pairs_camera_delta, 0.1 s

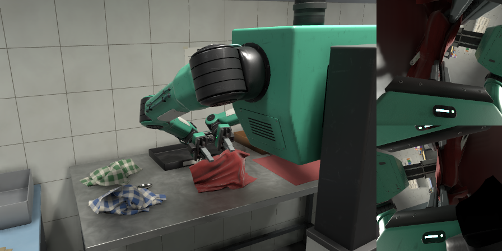R 175 103 1294, 26 54 -80, -9 84 54, 6. L 86 139 1250, 44 54 -72, 11 -83 -55, 5. Base. Camera 567, -3 -96 -27

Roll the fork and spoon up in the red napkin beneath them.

R: position x=+3 y=-5 z=-11 rotation rx=-4.6 ry=-0.3 rz=-2.0 grip=-1 | L: position x=+4 y=-5 z=-14 rotation rx=-4.6 ry=-0.3 rz=-2.0 grip=-1
